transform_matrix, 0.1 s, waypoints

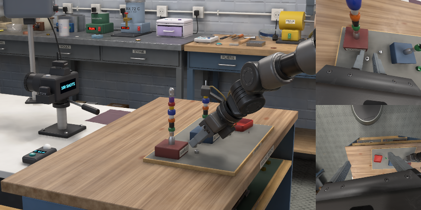R 450 -82 386, 0 0 -100, 0 100 0, 110. L 734 242 49, 66 -24 -71, -33 -94 0, 25. Camera 486 1609 517, 25 -94 -25, -97 -25 -1
right matrix: -1.000 0.000 0.000 0.450 0.000 1.000 0.000 -0.082 0.000 0.000 -1.000 0.386; gripper: 0.110
left matrix: 0.670 -0.330 0.665 0.734 -0.231 -0.944 -0.236 0.242 0.705 0.005 -0.709 0.049; gripper: 0.025

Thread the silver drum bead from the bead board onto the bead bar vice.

left matrix: 0.673 -0.319 0.667 0.734 -0.224 -0.948 -0.227 0.242 0.705 0.003 -0.709 0.033
